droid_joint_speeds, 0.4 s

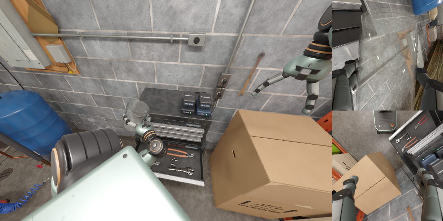R joints 105 -23 11 6 -115 -65, 622 10 1341, 0 0 -100, 0 100 0, 126, tips 0 -75 146, 12 74 147, -12 74 147. L joints -30 10 138 -82 -88 -42, 287 487 1151, 16 99 3, -91 14 40, 106, tips 0 60 146, 12 -62 147, -12 -63 148. Torso joints 816. Camera 110 61 1583, 51 53 -68, 72 -69 0

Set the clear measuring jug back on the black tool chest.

[0.00, 0.00, 0.00, 0.00, 0.00, 0.00, 0.00, 0.000, 0.000, 0.000, 0.000, 0.000, 0.000, 0.000, 0.000, 0.000, 0.64, 0.76, -0.20, 0.72, -0.56, 0.38, 0.28, 0.000, 0.000, 0.000, 0.000, 0.000, 0.000, 0.000, 0.000, 0.000, 0.000]
